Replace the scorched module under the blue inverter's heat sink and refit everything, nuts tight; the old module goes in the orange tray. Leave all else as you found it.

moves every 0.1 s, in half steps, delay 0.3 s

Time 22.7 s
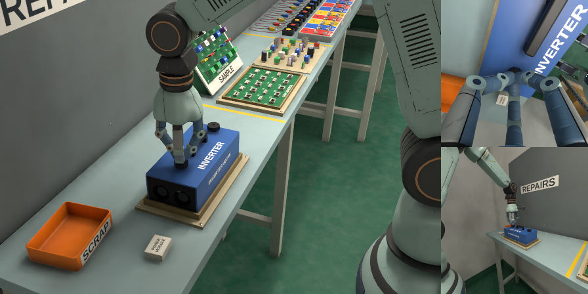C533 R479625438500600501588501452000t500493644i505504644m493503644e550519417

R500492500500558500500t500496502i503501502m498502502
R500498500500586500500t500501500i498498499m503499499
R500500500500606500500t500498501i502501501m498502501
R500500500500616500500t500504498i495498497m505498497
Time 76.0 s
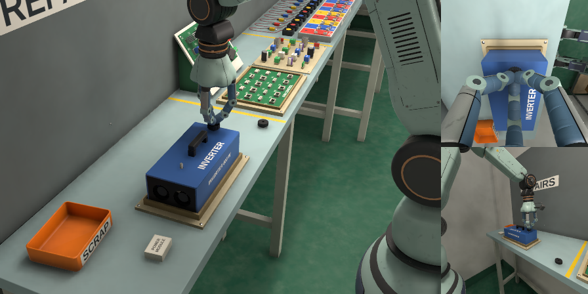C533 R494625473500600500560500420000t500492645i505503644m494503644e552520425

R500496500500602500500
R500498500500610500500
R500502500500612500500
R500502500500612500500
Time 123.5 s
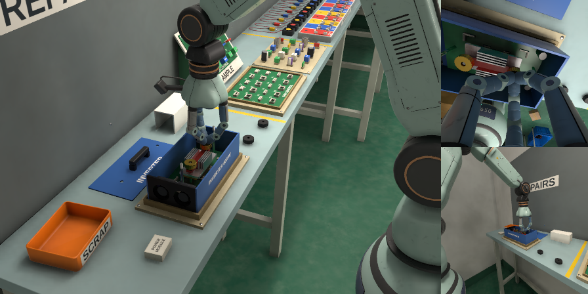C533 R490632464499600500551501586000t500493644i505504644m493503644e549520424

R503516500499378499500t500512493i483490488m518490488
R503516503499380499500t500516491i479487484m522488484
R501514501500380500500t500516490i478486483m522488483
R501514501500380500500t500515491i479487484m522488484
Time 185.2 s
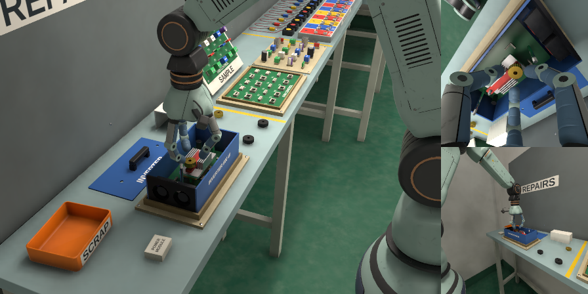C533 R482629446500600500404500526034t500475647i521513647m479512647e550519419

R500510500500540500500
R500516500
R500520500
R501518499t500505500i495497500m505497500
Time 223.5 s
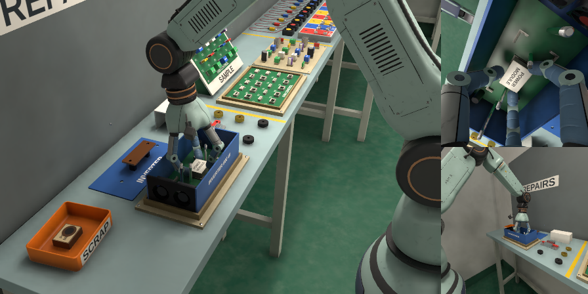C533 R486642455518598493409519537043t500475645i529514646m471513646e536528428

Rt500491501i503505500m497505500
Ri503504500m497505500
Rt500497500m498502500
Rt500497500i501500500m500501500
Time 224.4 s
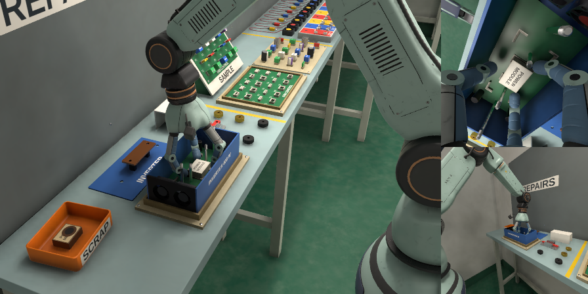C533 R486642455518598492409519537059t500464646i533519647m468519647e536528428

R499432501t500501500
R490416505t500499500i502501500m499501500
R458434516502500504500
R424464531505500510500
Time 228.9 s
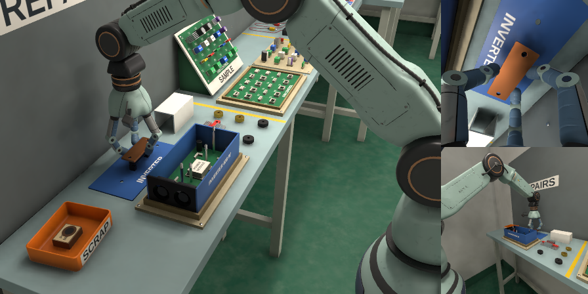C533 R450641471501600500408501538039t500468646i521514645m479515645e520545435

R533422487
R561440474500502497500i498496499m502495499
R586466462497502494500
R598486457497500494500
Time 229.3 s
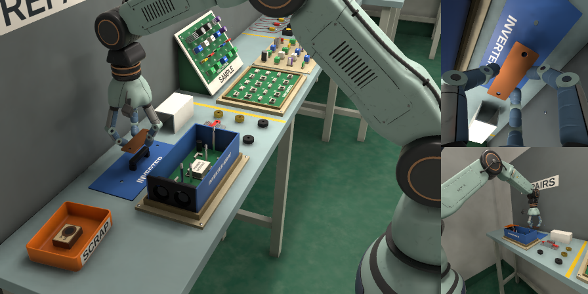C533 R451633470501600500408501538039t500468646i521515645m479515645e523541434

R600498458497500494500i497496499m503496499
R589512462498500493500
R573526467498500493500
R543534479
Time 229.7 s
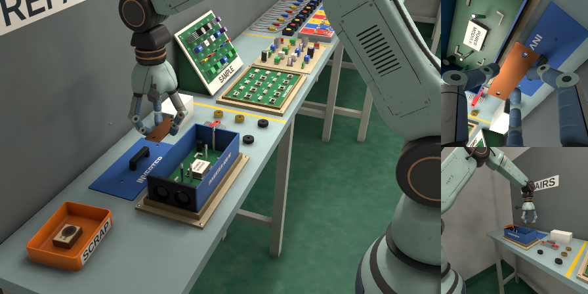C533 R468625463503600499408503539039t500468646i521515645m479514645e537528427

R517534493
R501520501499500499500
R500506500
hold
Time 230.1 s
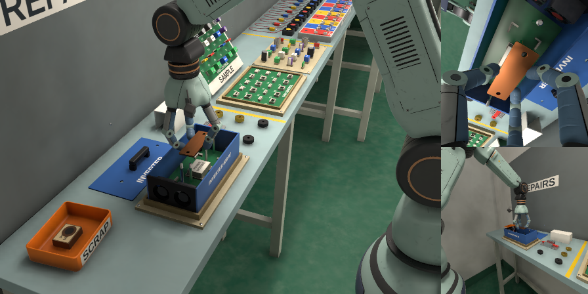C533 R484629456506600498408507539039t500468646i521515645m479514645e545522423

hold
R499500501
R499504501
R501508501499500501500
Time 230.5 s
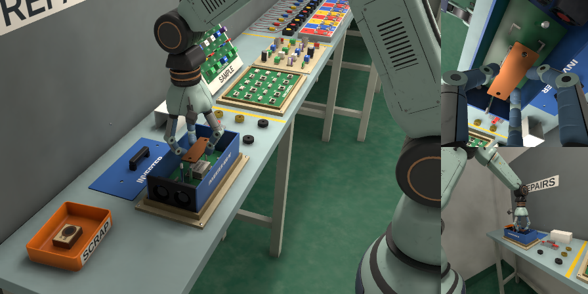C533 R484632456507600497408507539039t500468646i521515645m479514645e544523424

R501510501
R500508500
R500508500
R500506500
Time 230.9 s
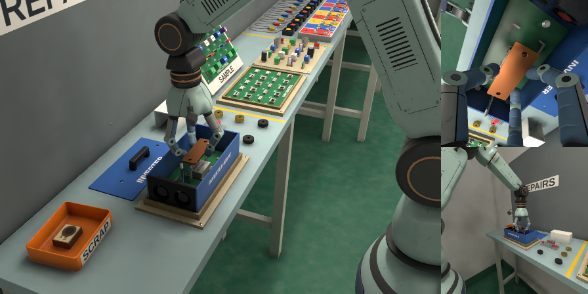C533 R484633456506600497408507539039t500468646i521515645m479514645e544523424

R500504500
hold
hold
hold
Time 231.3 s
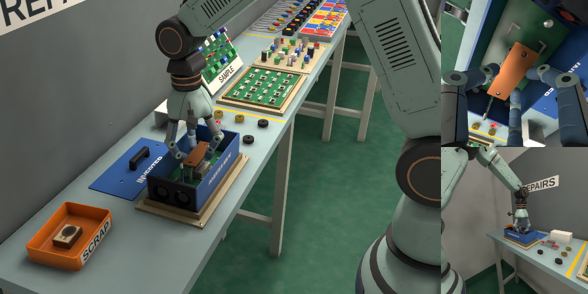C533 R484635456506600497408507539039t500468646i521515645m479514645e543524425

R500502500
R500506500
R500510500
R500512500
R501510499
R501510499
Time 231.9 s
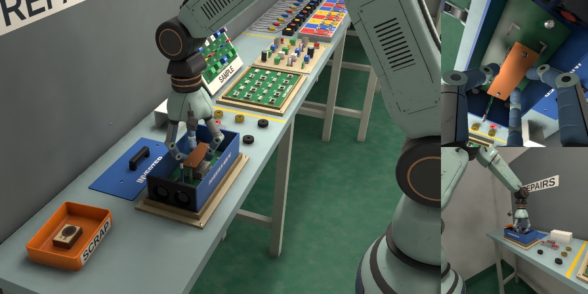C533 R484636456506600497408507539039t500468646i521515645m479514645e543524425

R500510500
R500510500
R500510500
R500512500
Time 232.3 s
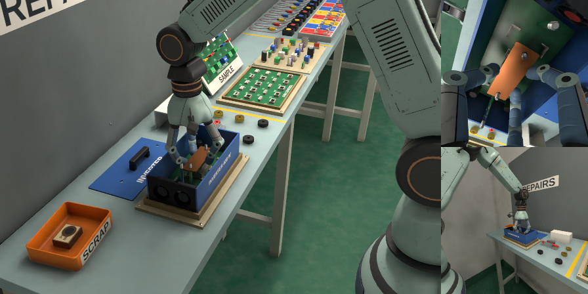C533 R484638456506600497408507539039t500468646i521515645m479514645e542524425

R500512500
R500510500
R500506500
hold
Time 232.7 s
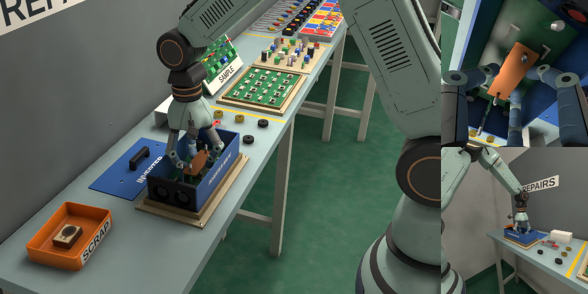C533 R484641456506600497408507539039t500468646i521515645m479514645e540525426

R500498500
hold
R500500500
hold
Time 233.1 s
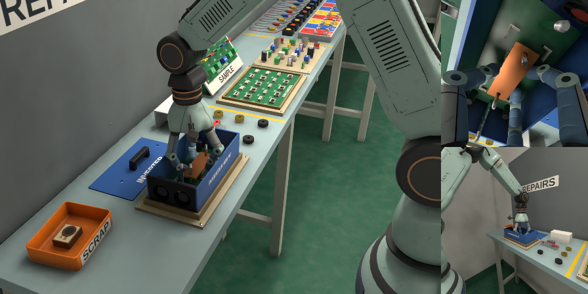C533 R484642456506600497408507539039t500468646i521514645m479514645e540526426

hold
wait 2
R500502500t500505499i498497499m503497499
Rt500502500i499499500m501499500
Rt500499500i501501500m499501500
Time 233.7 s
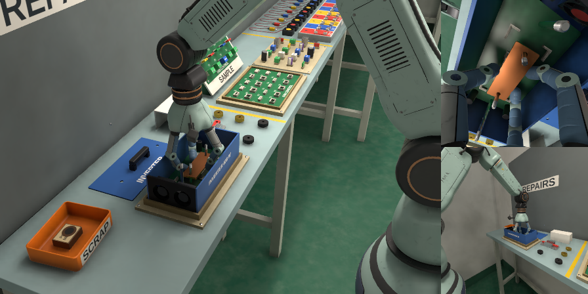C533 R484642456506600497408507539039t500468646i521514645m479514645e540526426

Rt500497500i503502500m497502500
Rm497501500
hold
Rt500501500i504501501m496501501
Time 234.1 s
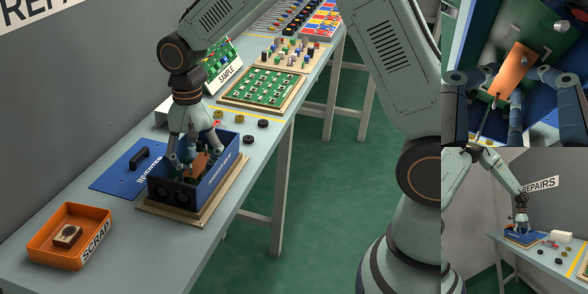C533 R484642456506600497408507539041t500467647i521515645m479515646e540526426

R500496500i504501501m495501501
R500492500i504501501
R500476500i503500500
R500458500i502500500m498500500
R501432501i502500500
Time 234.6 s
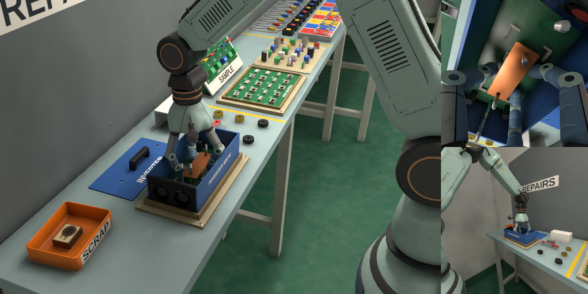C533 R484642456506600497408507539047t500466646i525517646m474516646e540526426

R502416507t500495500i505502500m495503500
R506428538500500503500
R511452575m496502500
R515478597500500503500
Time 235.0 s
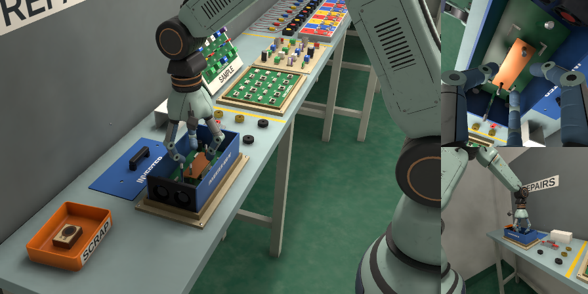C533 R484633456506600497408507539050t500467646i528517646m472517646e544523424

R515494605503500503500
R517500607504500504500
R517504607504500504500
R515514603504500504500
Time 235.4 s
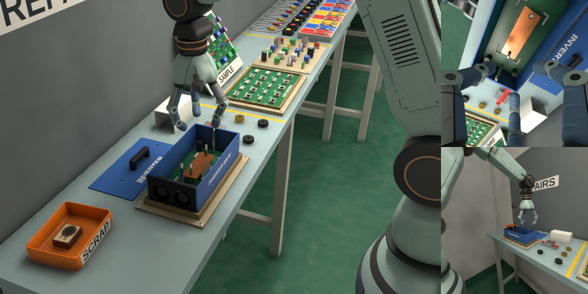C533 R486621470504600497408505539060t500462646i533519646m467519646e547522426

R515528594
R510554566503500503500
R505576534
R502568510
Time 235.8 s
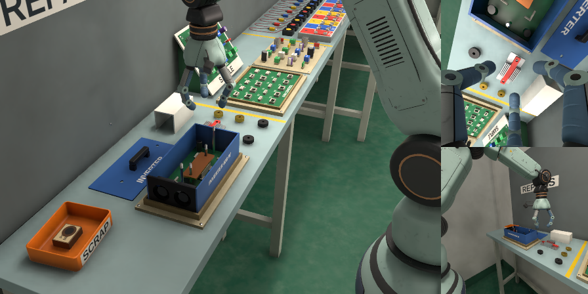C533 R490622493501600499408502539060t500462646i533519646m467519646e545526436

R501546501
R500520500
hold
hold
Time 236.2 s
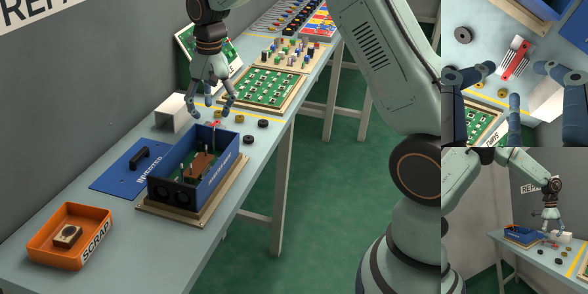C533 R491636502500600499408500539060t500462646i533519646m467519646e540533444

R501516499
R501532499
R501536499
R500530500500502500500
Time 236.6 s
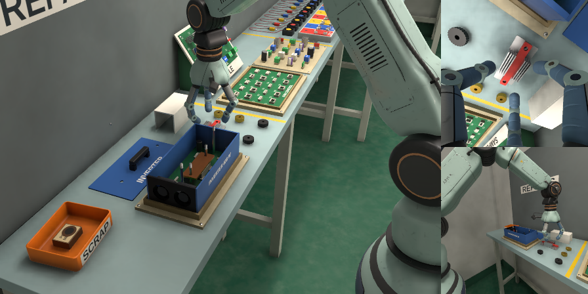C533 R491638503500600500408500539060t500462646i533519646m467519646e540533445

R500516500
hold
hold
Rt500506500i496497500m505497500
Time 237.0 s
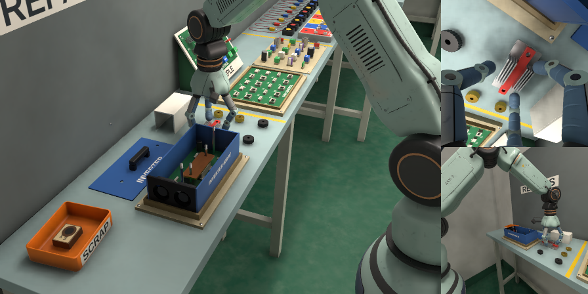C533 R492645502500600500408500539060t500462646i533519646m467519646e538536446

Rt500512500i490494500m510494500
Rm510494500
Rt500508500i496498500
Rt500501499i496498498m504498498
Rt500505497i491495496m510495496
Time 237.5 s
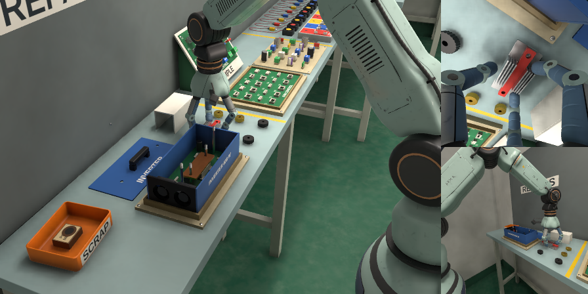C533 R492646502500600500408500539052t500467646i530517646m470517647e538536447

Rt500508496i486493494m514493494
R500498500
R500494500m513494495
R500488500i487494496
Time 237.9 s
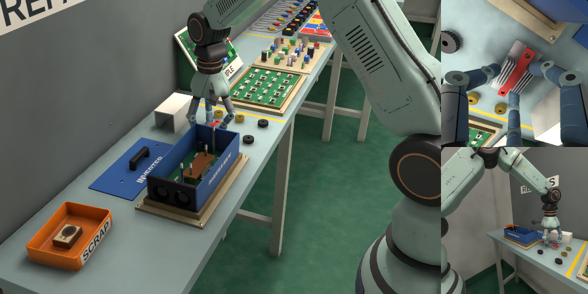C533 R492646502500600500408500539046t500470646i528515646m472515647e538536447

R500486500
hold
R500496500
hold
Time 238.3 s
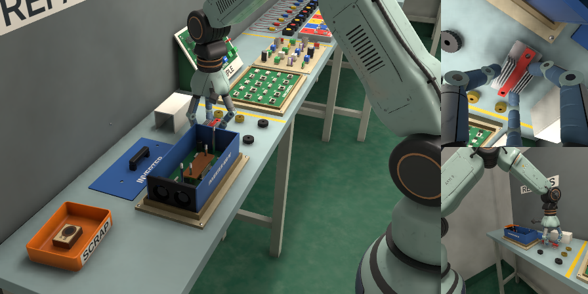C533 R492644502500600500408500539045t500471646i528515646m473515646e538535446

hold
R500480500
R500458500
R500434500
R498416496
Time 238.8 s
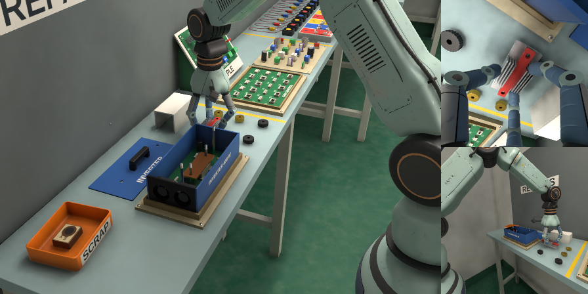C533 R492643502500600500408500539045t500471646i528515646m473515646e539535446

R498410479
R495418455
R491450427
R488480406
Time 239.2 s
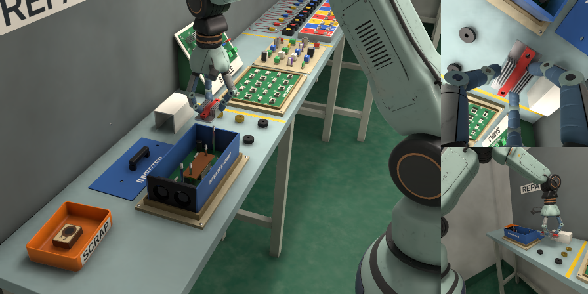C533 R491628502500600500408500540045t500471646i528515646m473515646e542531442

R486494399
R488498397
R488500394
R489502399
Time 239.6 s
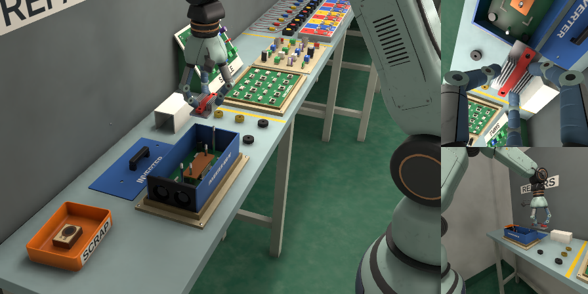C533 R489619485500600500408500539045t500471646i528515646m473515646e547523431

R490516413i487495495m513495495
R492532431
R495538461
R498532487
